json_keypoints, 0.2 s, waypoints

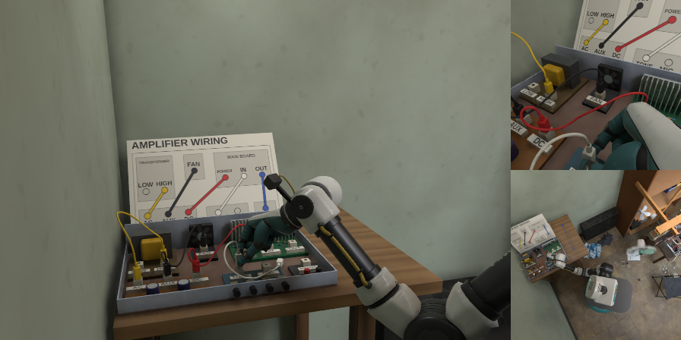R 654 -160 54, 34 49 -80, 82 -57 0, 0, tips 19 38 124, 16 59 125, 7 45 63, -10 43 56, -22 42 51. Base. Camera 212 558 440, 48 -85 -22, -87 -49 -2
{"arm": {"points": [613.2, -218.5, 150.2, 646.0, -154.5, 53.6, 662.4, -166.0, 53.6], "thumb": [19.0, 37.6, 123.9], "index": [15.8, 58.6, 125.2], "middle": [6.6, 44.8, 62.8], "ring": [-9.8, 42.9, 55.9], "little": [-21.8, 41.8, 51.2]}, "base": [0.0, 0.0, 0.000]}

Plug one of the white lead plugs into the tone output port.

{"arm": {"points": [611.7, -216.3, 139.6, 643.7, -152.0, 42.9, 660.1, -163.5, 42.8], "thumb": [22.5, 68.9, 108.1], "index": [22.4, 27.2, 108.4], "middle": [6.6, 44.3, 63.5], "ring": [-9.9, 43.2, 55.7], "little": [-21.1, 41.0, 51.0]}, "base": [0.0, 0.1, 0.000]}
